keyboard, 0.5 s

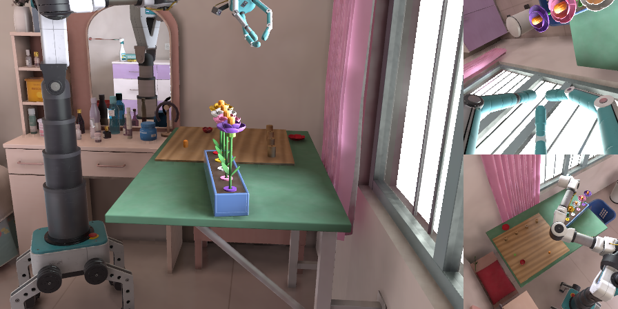R 74 36 1230, 28 64 -72, 74 33 58, 15, tips 0 -14 200, 12 7 199, -12 7 199. Base. Camera 1253, 0 28 96, 100 -2 0

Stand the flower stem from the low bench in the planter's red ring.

> a12 f23 w98 i29 e1 j1
